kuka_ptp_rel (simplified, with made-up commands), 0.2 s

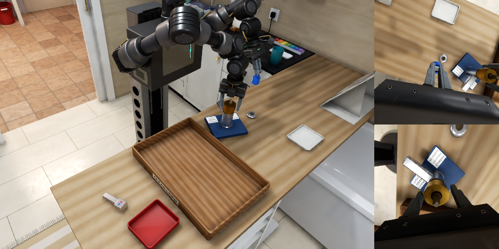R joints 130 -4 -123 99 -48 34 -100, 475 0 985, 0 0 -100, 91 41 0, 67. L joints 142 32 -113 136 -69 9 13, 458 218 1073, 43 2 -90, 4 -100 0, 9. Torso joints 654. Base. Camera 999 -842 1728, -51 54 -67, 70 71 5

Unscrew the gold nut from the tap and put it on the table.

R: PTP_REL {A1 -2.15, A2 1.08, A3 3.49, A4 -0.59, A5 -4.86, A6 -1.15, A7 22.29}
L: GRIP(0.0)
